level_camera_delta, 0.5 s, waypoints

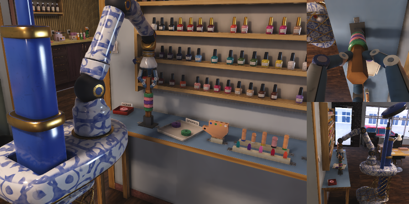R -24 338 1339, 0 100 -1, 91 1 41, 21, tips 0 -18 145, 15 9 145, -16 10 146. Base. Camera 563, 0 31 95, 100 0 0

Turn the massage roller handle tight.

R500499500499629498496t500526485i466482473m534479472 B500500500
